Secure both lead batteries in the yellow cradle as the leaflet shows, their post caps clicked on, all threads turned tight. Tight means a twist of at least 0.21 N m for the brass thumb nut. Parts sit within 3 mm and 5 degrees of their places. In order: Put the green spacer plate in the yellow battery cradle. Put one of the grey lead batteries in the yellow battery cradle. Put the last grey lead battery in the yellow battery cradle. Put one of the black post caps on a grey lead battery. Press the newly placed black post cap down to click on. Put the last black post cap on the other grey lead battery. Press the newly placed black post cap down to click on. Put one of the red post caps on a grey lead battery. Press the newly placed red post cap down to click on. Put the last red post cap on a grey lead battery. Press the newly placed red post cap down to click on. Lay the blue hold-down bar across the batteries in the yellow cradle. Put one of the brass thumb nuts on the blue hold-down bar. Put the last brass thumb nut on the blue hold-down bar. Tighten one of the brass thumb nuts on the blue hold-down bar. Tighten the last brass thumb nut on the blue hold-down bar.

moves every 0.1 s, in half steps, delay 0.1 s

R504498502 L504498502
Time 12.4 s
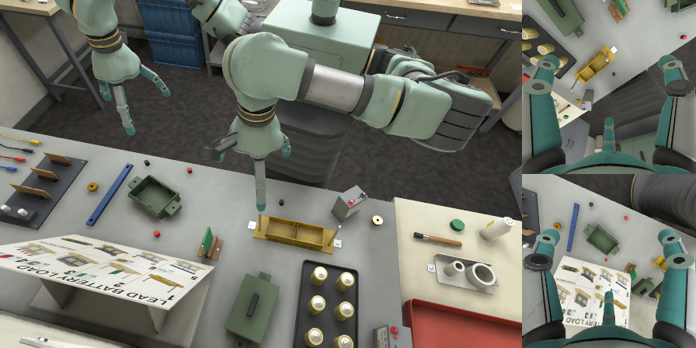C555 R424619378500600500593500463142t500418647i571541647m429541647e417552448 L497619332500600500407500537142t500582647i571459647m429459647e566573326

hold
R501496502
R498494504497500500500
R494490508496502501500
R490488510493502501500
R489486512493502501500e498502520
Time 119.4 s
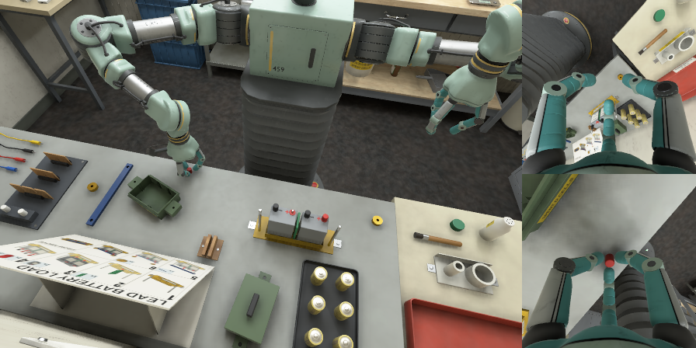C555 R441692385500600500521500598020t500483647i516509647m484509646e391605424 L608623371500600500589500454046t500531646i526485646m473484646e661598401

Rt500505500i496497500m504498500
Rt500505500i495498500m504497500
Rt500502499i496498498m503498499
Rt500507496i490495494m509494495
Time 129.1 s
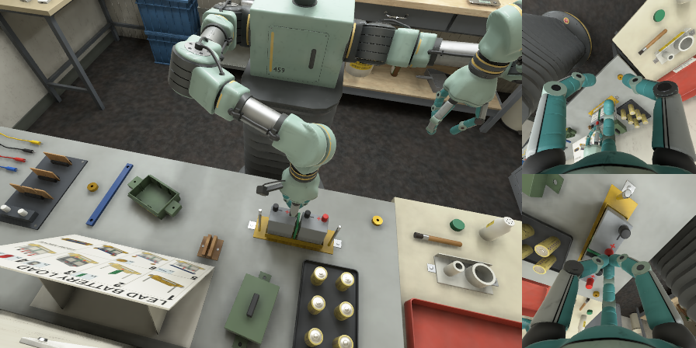C555 R522661335500600500521500598000t500492647i506504648m492504647e464590374 L609623371500600500589500454046t500531646i526485646m473484646e661598401

Rt500505498i493496496m506497497
Ri493495496
Rm506497497
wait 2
R500504503i493496496
R500510503
R497516503
R497522503
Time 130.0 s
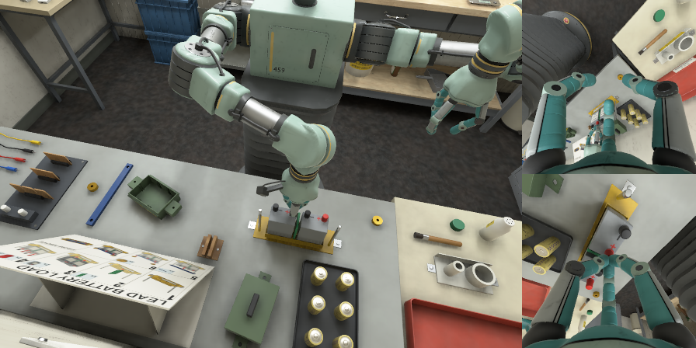C555 R522662335500600500521500598000t500493647i505503647m493504647e464591374 L609623371500600500589500454046t500531646i526485646m473484646e661598401

R498528501t500504498i494497497
R501532502
R500532500t500506496i491495496m509495495
Rt500507496
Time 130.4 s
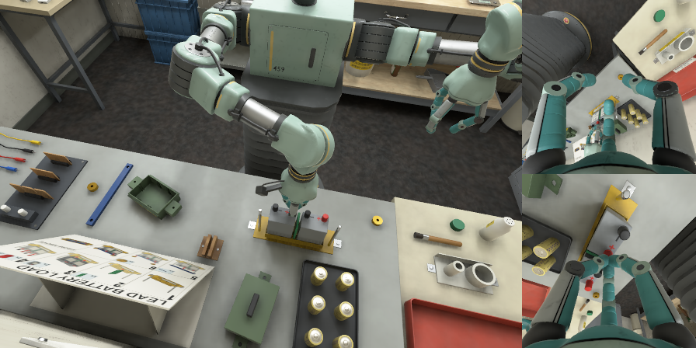C555 R521663335500600499521501598000t500492647i506503646m493503647e464592374 L608622371500600500589500454046t500531646i526485646m473484646e661598401

hold
Rt500507497
hold
hold
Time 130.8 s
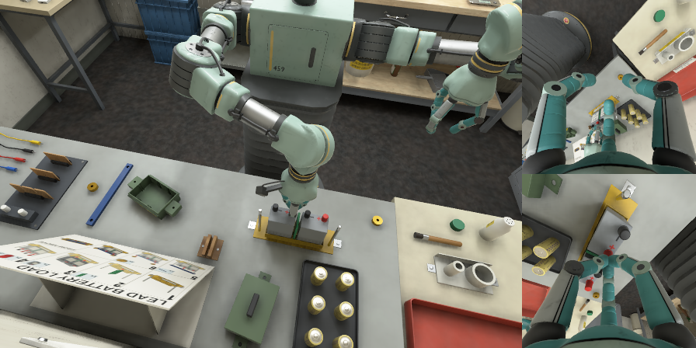C555 R521663335500600500521500598000t500492647i505503646m492503647e464592374 L609622371500600500589500454046t500531646i526485646m473484646e661598401

R500504500t500506497i492496497m508496496
R496480501t500502498i497499499m504499497
R477456506500492500500t500495499i505503500m497503499
R450442515499484498500t500496500i504502500m497502500
R415458526499474498500t500491500i509505500m493505500
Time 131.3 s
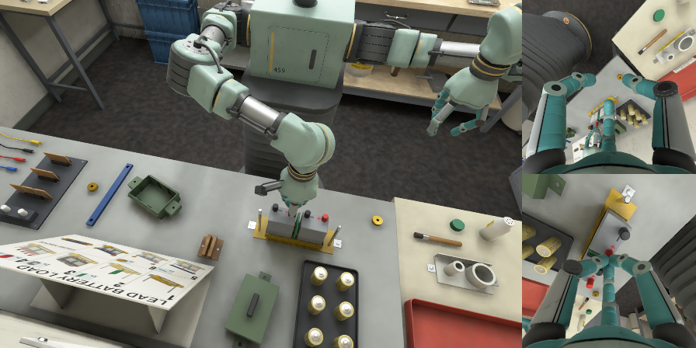C555 R518657334500600500517500599004t500489646i508505646m491505646e460587375 L609623370499600500589501454046t500531646i526485646m473484646e661598401

R390488531500468500500t500496501i505503501m496503501
R376510529500464500500t500492500i508505500m493504500
R377518526500462500500t500497500i504502500m496502500
R378518525502462499500t500493500i507504500m493504500
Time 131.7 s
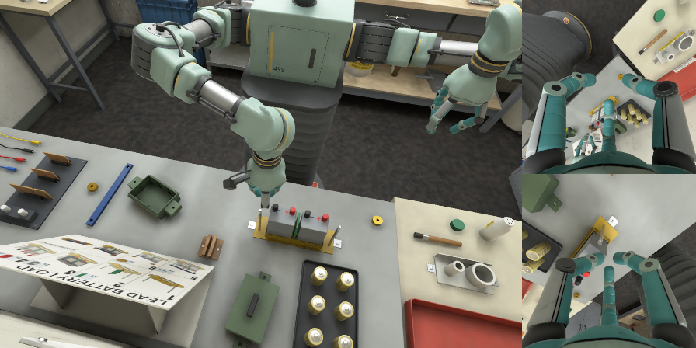C555 R497657340500600499495501600020t500481646i515509646m485509647e441585381 L608622371500600500589500454046t500531646i526485646m473484646e661598401

R379516527501462502500t500497500i503502500m496502500
R378516528501462502500t500493500i506504500m494504500
R376516529500462500500t500497500i503502500m497502500
R376516529500462500500t500493500i506503500m494503500
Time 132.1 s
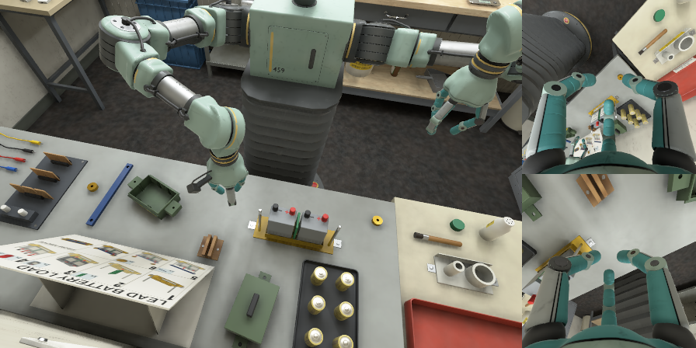C555 R477660343500600500473500596031t500476647i520512646m480512647e427586388 L609623371499600500589500454046t500531646i526485646m473484646e661598401

R376516529500462500500t500496500i504502500m496502500
R378516528501462502500t500495500i505503500m495503500
R377518526500462500500t500497500
R377516526500460500500
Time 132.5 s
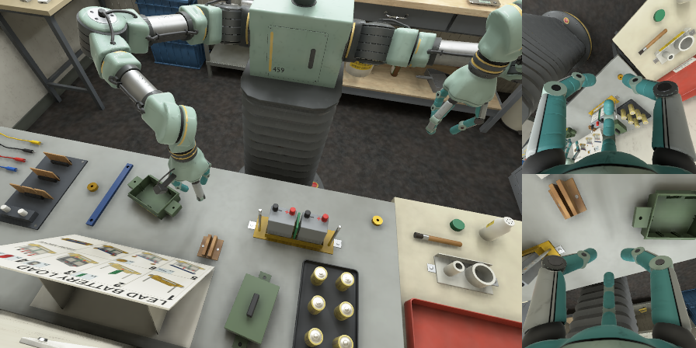C555 R454664348500600500451500587043t500471647i525515646m475515647e412588399 L608623371500600500589500454046t500531646i526485646m473484646e661598401

R378516528500460500500
R378516528498462501500
R378518528498462501500
R378518528501462502500
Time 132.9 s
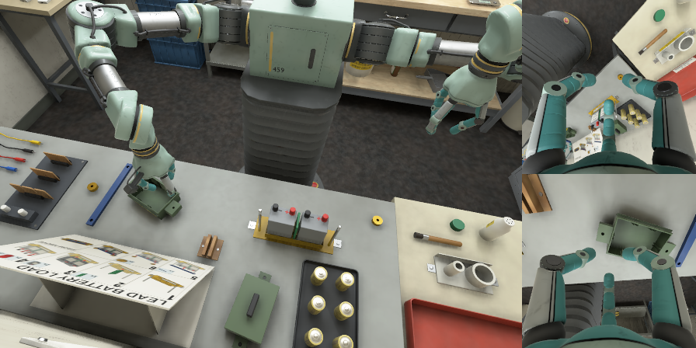C555 R428668353500600500428501570046t500469647i527516647m473516647e398591415 L608623371500600500589500454046t500531646i526485646m473484646e661598401

R378516528501462502500
R378516528500462500500
R378516528500460500500
R378516528498460501500
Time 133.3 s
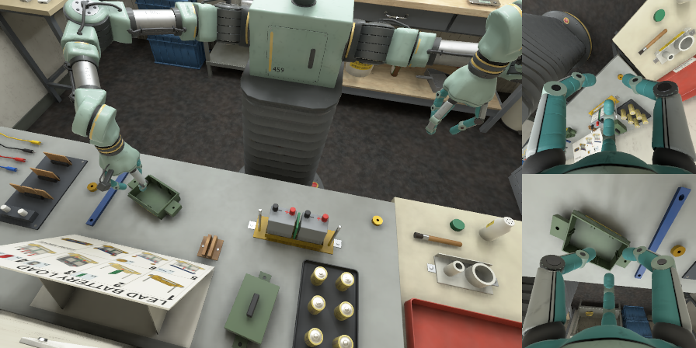C555 R405671358501600500413501550046t500469647i527516647m473516647e392594425 L608623371500600500589500454046t500531646i526485646m473484646e661598401

R381518528500462503500
R391530525498466501500
R408544521500470500500
R442554514500480500500
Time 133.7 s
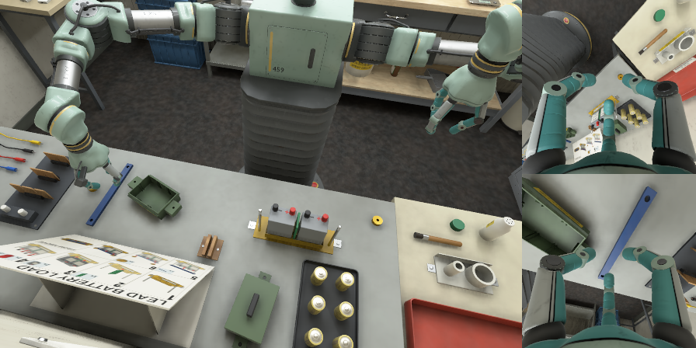C555 R387676361500600500405501532046t500469647i527516647m473516647e389597430 L608622371500600500589500454046t500531646i526485646m473484646e661598401

R472548507
R494530502
hold
hold
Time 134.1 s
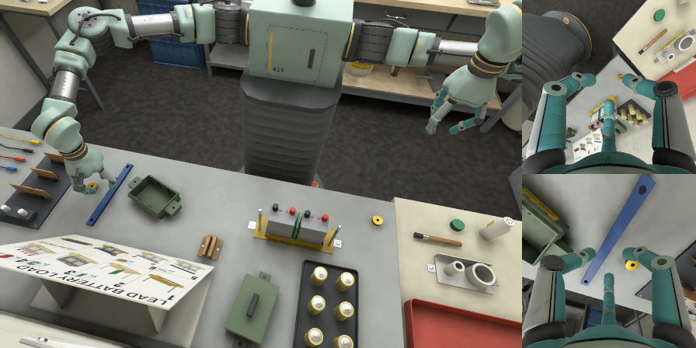C555 R381684362500600500403500526046t500469647i527516647m473516647e389602429 L608623371500600500589500454046t500531646i526485646m473484646e661598401

hold
hold
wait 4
R504498502
hold
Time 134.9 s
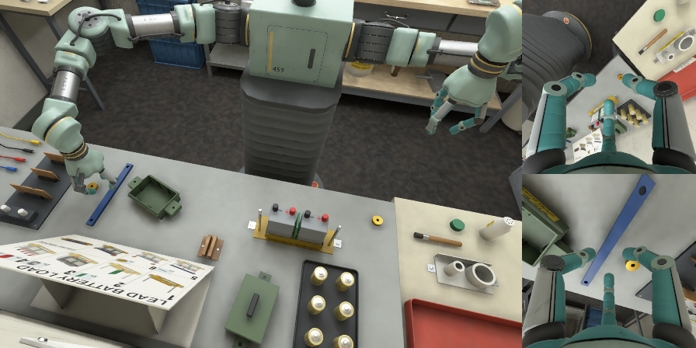C555 R381684362500600500403500526046t500469647i527516647m473516647e389602429 L608623371500600500589500454046t500531646i526485646m473484646e661598401

hold
hold
R503506503501498502500
R504514505
R504524505
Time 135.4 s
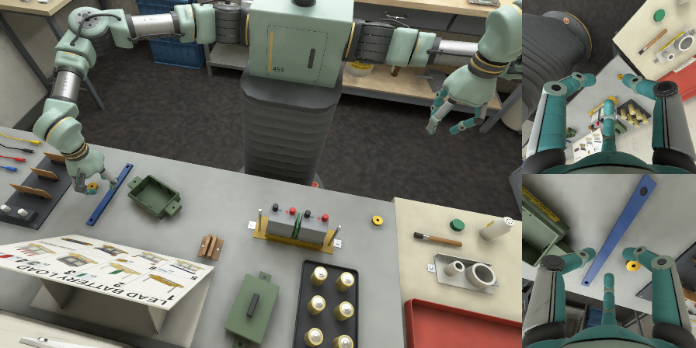C555 R381684362500600500403500525046t500469647i527516647m473516647e389602429 L608623371500600500589500454046t500531646i526485646m473484646e661598401

R503528503
R503532503
R501530502
R501526502
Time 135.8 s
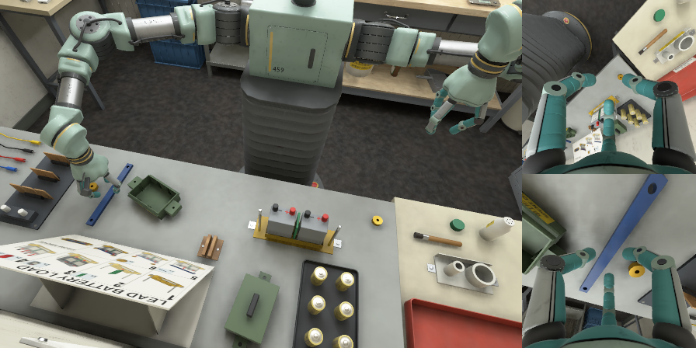C555 R382690363500600501403499525046t500469647i527516647m473516647e389605428 L608623371500600500589500454046t500531646i526485646m473484646e661598401

R501518502
R503510503
R501502502
hold
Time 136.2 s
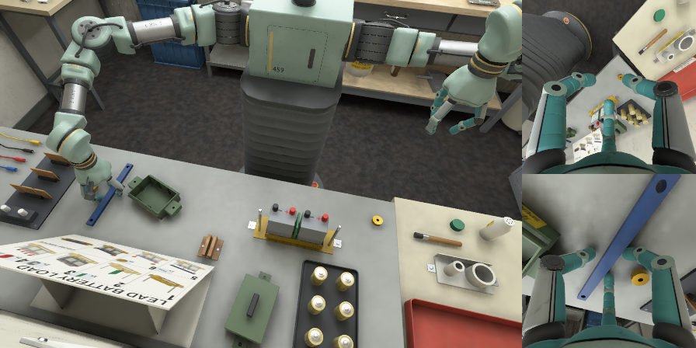C555 R382694363500600501403499525046t500469646i526516646m473516647e389607427 L608623371500600500589500454046t500531646i526485646m473484646e661598401

Rt500504500i497498500m503498500
Rt500505500i496497500m504497500
hold
Rt500505500i496497500m504497500
Rt500505500i496497500m504498500
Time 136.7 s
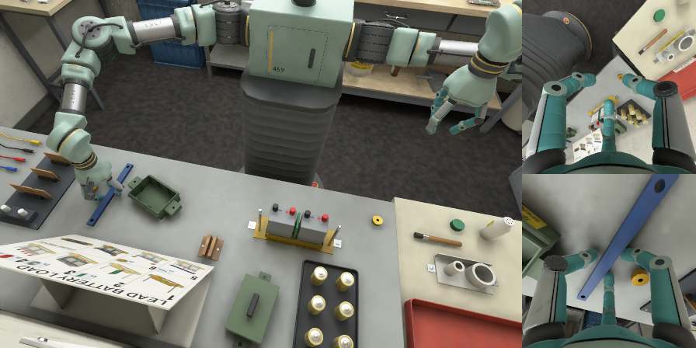C555 R382694363500600500403500525038t500474646i524514646m476514647e389607427 L608623371500600500589500454046t500531646i526485646m473484646e661598401

Rm504498500
Rt500505500i496498500m504498500
Rt500499500i496498500m504497500
Rt500499500i501500500m504497500
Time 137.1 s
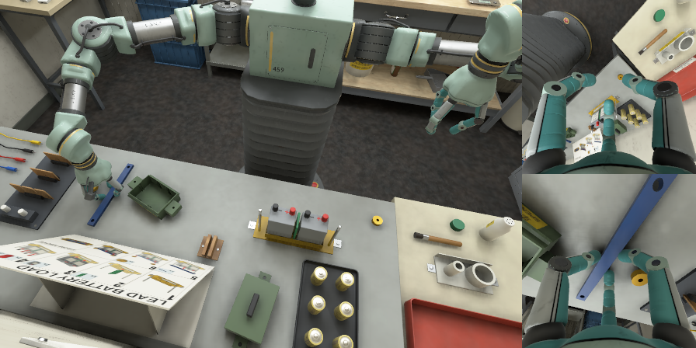C555 R382694363500600500403500525030t500478647i520512647m480512647e389607427 L608623371500600500589500454046t500531646i526485646m473484646e661598401

Ri501500500m505497500
Rm505497500
Rt500501499i498499499m501499499
Rt500505498i494496497m504497497
Rt500507498i492495497m505496497
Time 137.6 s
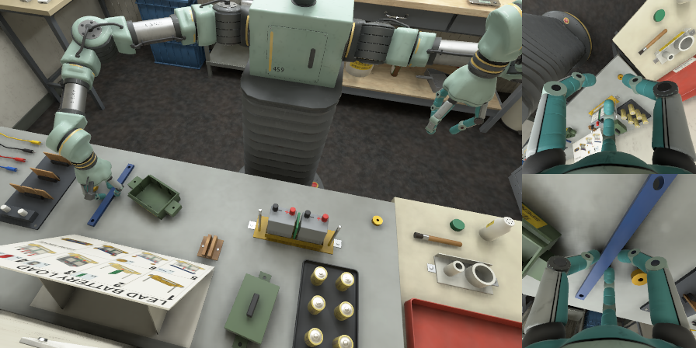C555 R382694363500600501403500525026t500477646i518511646m484510646e389607427 L608623371500600500589500454046t500531646i526485646m473484646e661598401

Ri494496498
Ri497497499
Ri499497499m502496498
Rm502495498
hold
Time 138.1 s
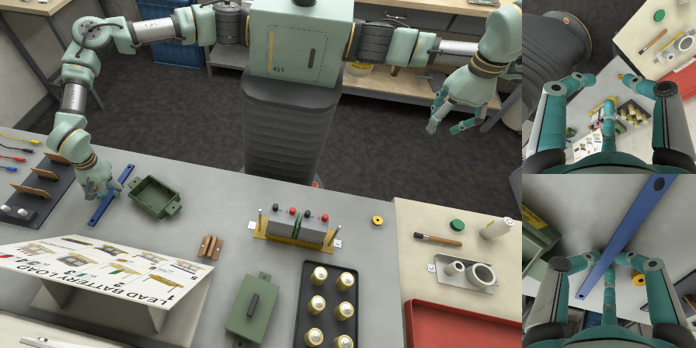C555 R382694363500600500403500525022t500478646i515510645m486510645e389607427 L608623371500600500589500454046t500531646i526485646m473484646e661598401

hold
R500474503i500496499m501495499
R503448503
R513422497498496501500
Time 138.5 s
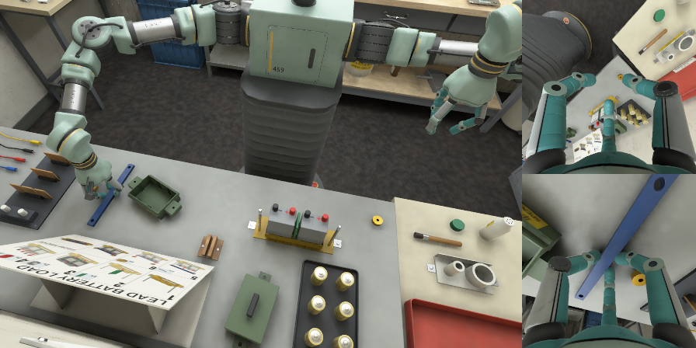C555 R382693363500600501403500525023t500477647i515510645m486509645e389607427 L608623371500600500589500454046t500531646i526485646m473484646e661598401

R527414496500492500500
R552416488500484500500
R574428483500476500500
R597448477500468500500t500507497i501496500m500495499
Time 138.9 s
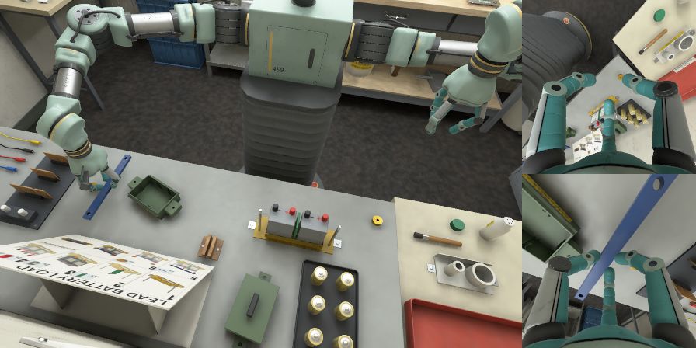C555 R386679362500600500402500520023t500477647i515510645m486509645e389600429 L608622371500600500589500454046t500531646i526485646m473484646e661598401

R609464472500464500500
R616474472500464500500
R618476470502462499500
R619478472502462499500
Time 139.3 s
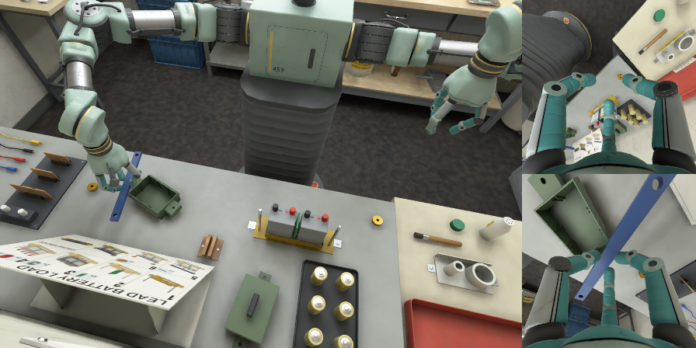C555 R408671356499600500400499496023t500477647i516509645m486509645e394593421 L608623371500600500589500454046t500531646i526485646m473484646e661598401

R618476470500462497500
R616478472499462498500
R616476472499462498500
R618476473500462500500
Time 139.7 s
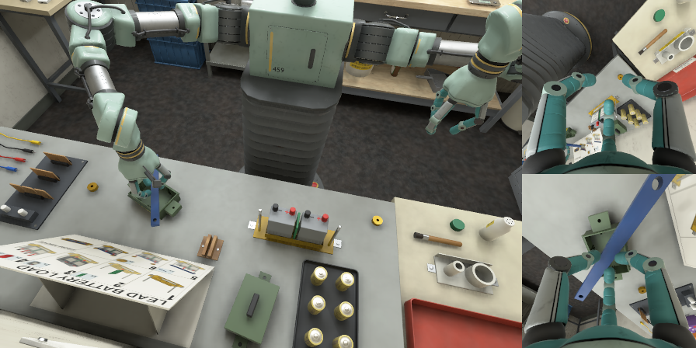C555 R430667350500600500404500471023t500477647i516509645m486509645e402590410 L608623371500600500589500454046t500531646i526485646m473484646e661598401

R618476470500462500500
R616476472500462500500
R616476472499462498500
R616476472499464498500
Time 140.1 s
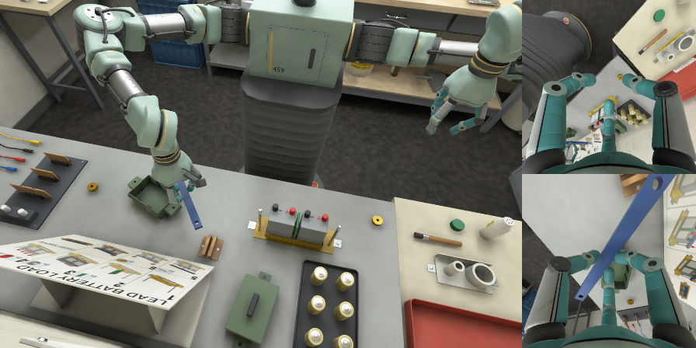C555 R450664345499600500413499451023t500477647i516509645m486509645e410587401 L608623371500600500589500454046t500531646i526485646m473484646e661598401

R616476472499462498500e584484439
R614476471500462500500e590484442
R614476471500462500500e592490445
R616476472499462498500e596490450
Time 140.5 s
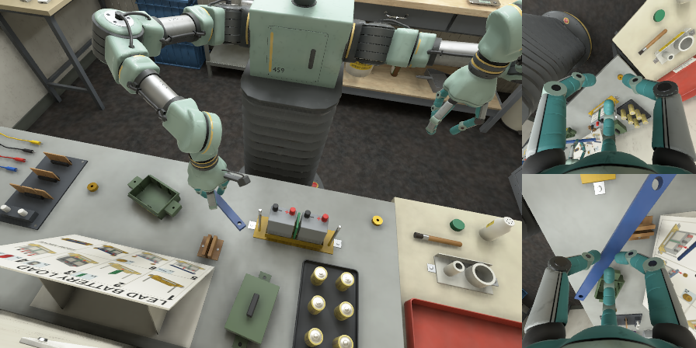C555 R475659339499600500430499429023t500477647i516509645m486509645e430583387 L609623371500600500589500454046t500531646i526485646m473484646e661599401

R615478473500462497500e598496453
R614476471499462498500
R615476473500464500500
R615476473500462500500
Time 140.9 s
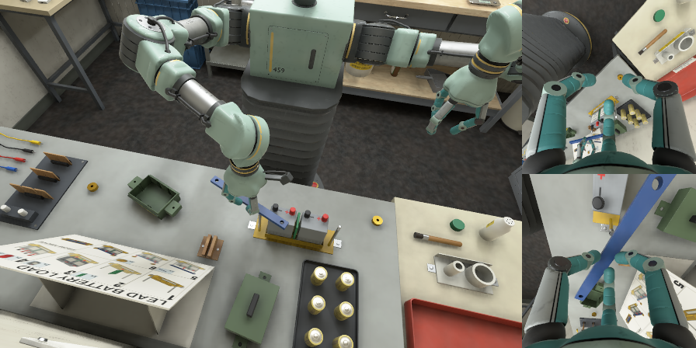C555 R494656334500600500446500416023t500477647i516509645m486509645e443582381 L609623371500600500589500454046t500531646i526485646m473484646e661598401

R615476473500462500500
R612480473499464498500
R602488476499468498500
R568508485499476498500
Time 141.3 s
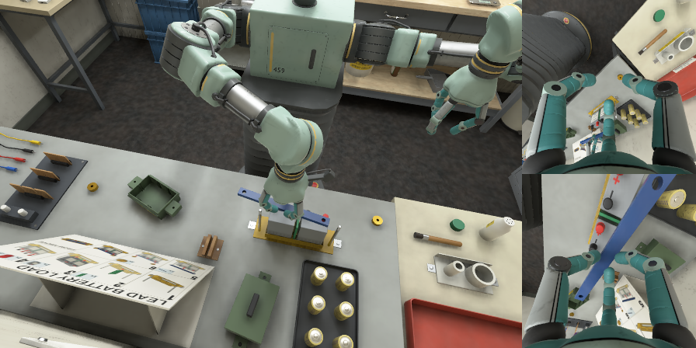C555 R516652328499600500468500405023t500477647i516509645m486509645e465583376 L609623371500600500589500454046t500531646i526485646m473484646e661598401

R533524493
R507524499
hold
hold
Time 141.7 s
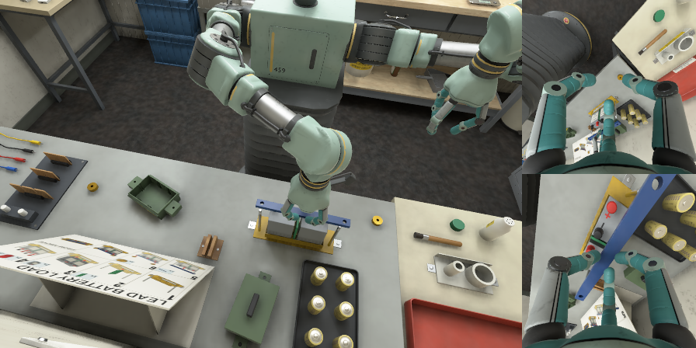C555 R525656325500600500479500402023t500477647i516509645m486509645e475587375 L609623371500600500589500454046t500531646i526485646m473484646e661598401

hold
hold
hold
hold
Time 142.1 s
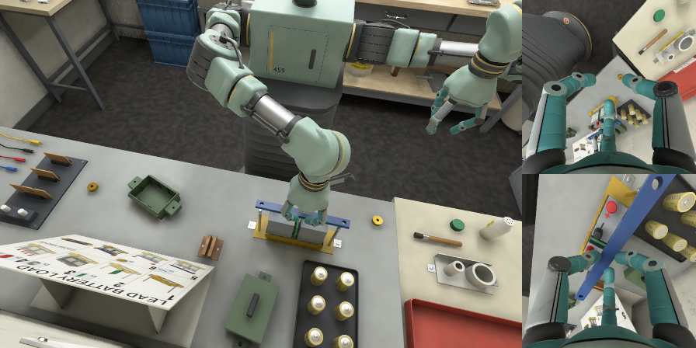C555 R525656326500600500478500402023t500477647i516509645m486509645e475587375 L609623371500600500589500454046t500531646i526485646m473484646e661598401

hold
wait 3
R497498505
hold
hold
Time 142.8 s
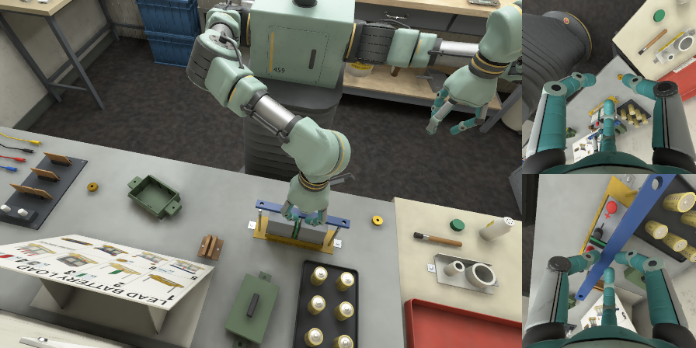C555 R525656326500600500478500402023t500477647i516509645m486509645e474587375 L609623371500600500589500454046t500531646i526485646m473484646e661598401

R495496504
hold
hold
R500496503500498500500
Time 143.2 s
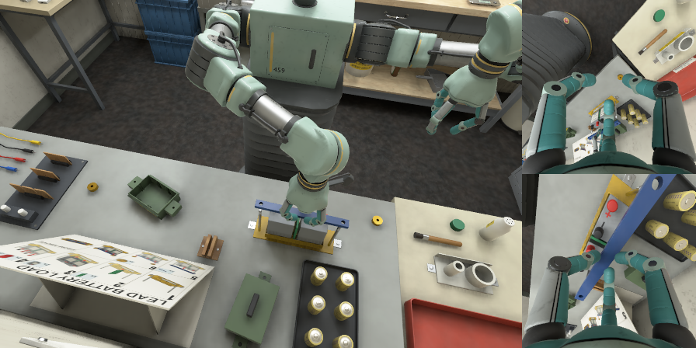C555 R525656326500600500478500402023t500477647i516509645m486509645e474587375 L609623371500600500589500454046t500531646i526485646m473484646e661598401

hold
hold
hold
R497504505
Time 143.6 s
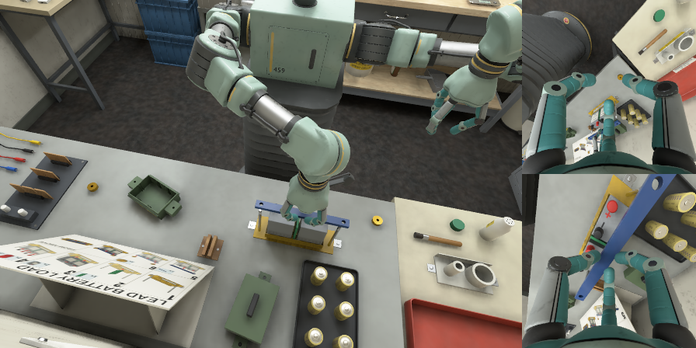C555 R525656326500600500479500402023t500477647i516509645m486509645e474587375 L609623371500600500589500454046t500531646i526485646m473484646e661598401

R495510504
R495518504500498500500
R497518503
R498518504
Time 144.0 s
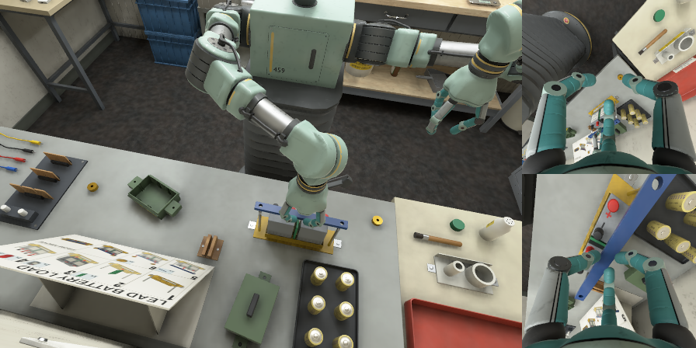C555 R525659326500600500480500402023t500477647i516509645m486509645e474588374 L609623371500600500589500454046t500531646i526485646m473484646e661598401

R498514504
R498512504
R498508504
hold
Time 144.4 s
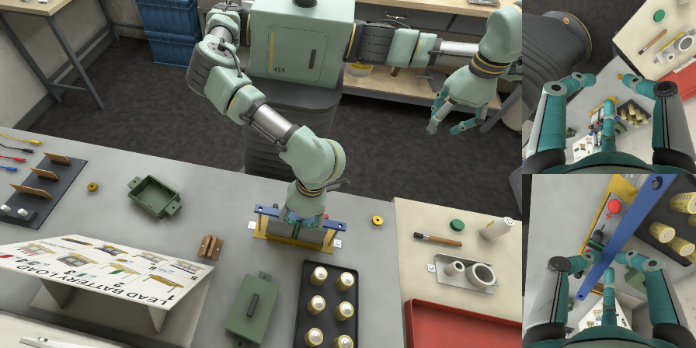C555 R525662326500600500480500402023t500477647i516509645m486509645e474590374 L609623371500600500589500454046t500531646i526485646m473484646e661598401

hold
hold
R497506503
R497514503
R498520504
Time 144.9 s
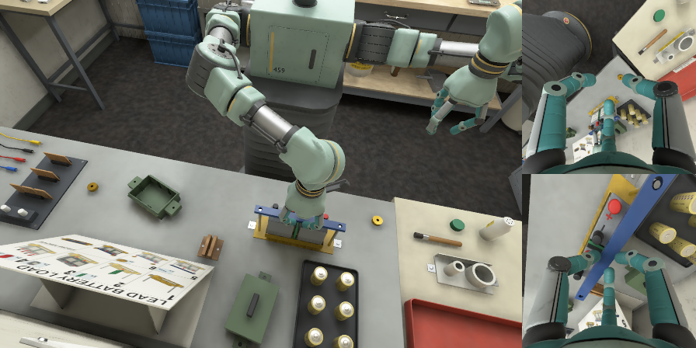C555 R525663326500600500480500402023t500477647i516509645m486509645e474591373 L609623371500600500589500454046t500531646i526485646m473484646e661598401

R498518504
R498514504
R498510504
hold
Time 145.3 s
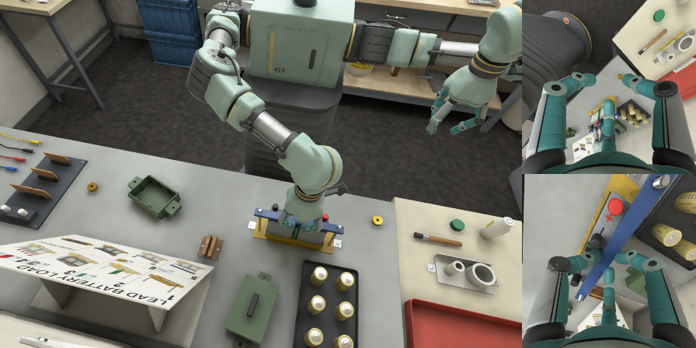C555 R525667326500600500480500402023t500477647i516509645m486509645e474593373 L609623371500600500589500454046t500531646i526485646m473484646e661598401

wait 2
Rt500503499i500498500m500498500
Rt500501500i499500500m501500500
Rt500499500i501501500m499501500
Rt500497500i503501500m497501500
Rt500496500i505502500m496501500
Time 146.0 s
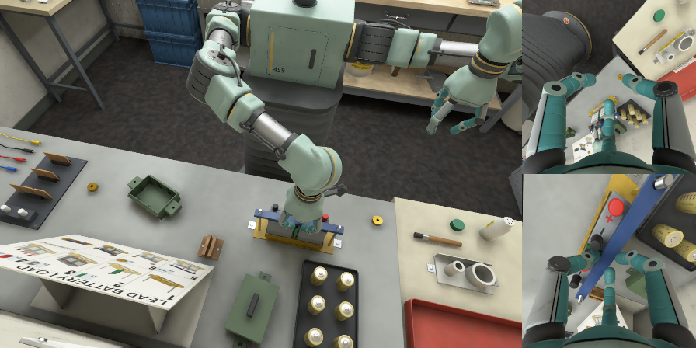C555 R525667326500600500480500402025t500475647i516511645m485510646e473593373 L609623371500600500589500454046t500531646i526485646m473484646e661598401

Rt500494499i507503500m491504500
Rt500497500i506503501m491504501
Ri505502501
hold
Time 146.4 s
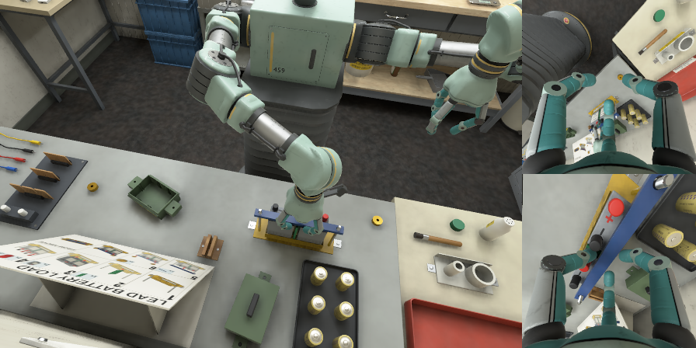C555 R525668326500600500480500402039t500471647i523513646m476514646e474594373 L609623371500600500589500454046t500531646i526485646m473484646e661598401

Ri502501500
R497484503t500498500i503502500m498501500
R497460503
R493434504m498501500
R484420508500504500500
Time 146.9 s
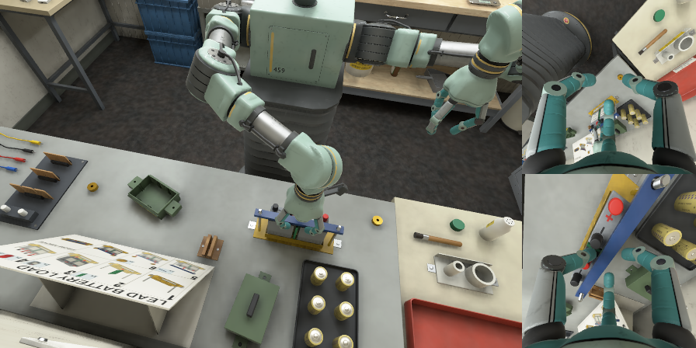C555 R524665326500600500480500402044t500470647i526515646m474515646e473592373 L609623371500600500589500454046t500531646i526485646m473484646e661598401

R459430516500510500500
R425458523500518500500
R395488530502524499500
R382506532502528499500
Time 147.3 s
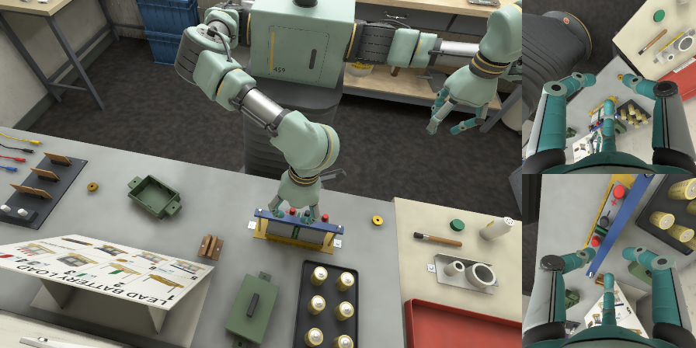C555 R518653328500600500475500403046t500469647i527515646m473515647e467583376 L609623371499600500589500454046t500531646i526485646m473484646e661598401

R379516535500528500500
R380518534500528500500
R380518534500530500500
R380518534500530500500
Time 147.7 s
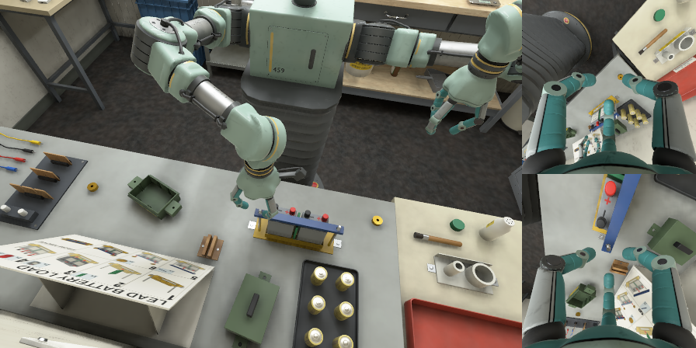C555 R496656333500600500458500409046t500469647i527515646m473515647e445582381 L608623371500600500589500454046t500531646i526485646m473484646e661598401

R381518535500528500500
R380518534500528500500
R380520534500528500500
R380520534501528502500
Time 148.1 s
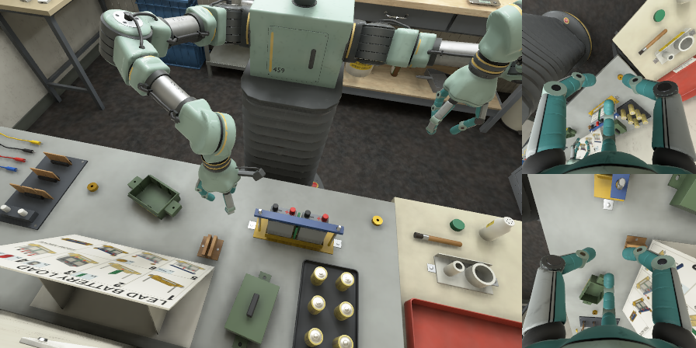C555 R474659339501600500442500419046t500469647i527515646m473515647e426584389 L609623371499600500589500454046t500531646i526485646m473484646e661598401

R380518534501528502500
R380518534501528502500
R380518534500530500500
R381520535500530500500
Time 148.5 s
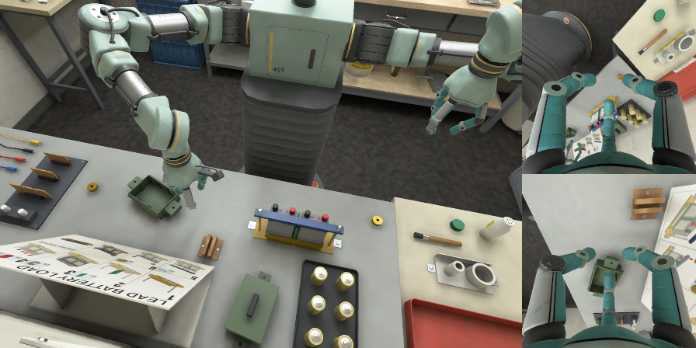C555 R449664345500600500426500433046t500469647i527515646m473515647e408587403 L609623371500600500589500454046t500531646i526485646m473484646e661599401

R380518534500528500500
R380518534500528500500
R380518534500528500500
R380520534500528503500
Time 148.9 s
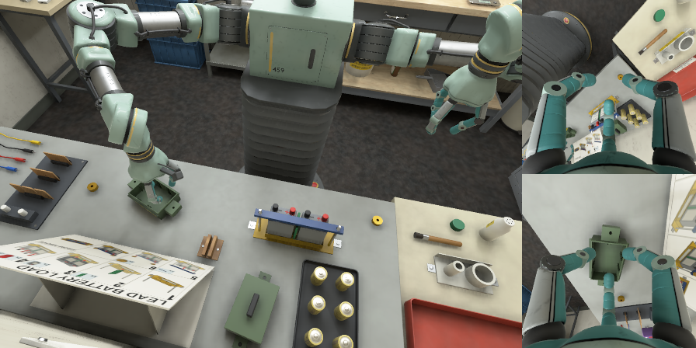C555 R426668351501600500415501448046t500469647i527515646m473515647e398591415 L608623371500600500589500454046t500531646i526485646m473484646e661599401

R380520534500528503500
R382518532501528502500
R383518534500530500500
R383518534500530500500
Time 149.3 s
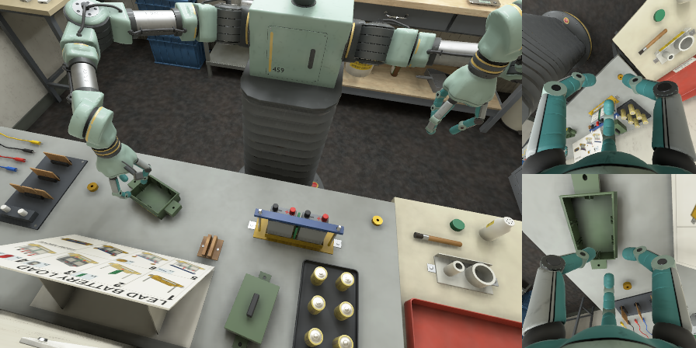C555 R407671356500600500407500462046t500469647i527515646m473515647e393594423 L608623371500600500589500454046t500531646i526485646m473484646e661599401

R381520535500530500500e480536535
R382518532500528500500e485534523
R385520533500528503500e490528516
R390522531500526503500e495522504
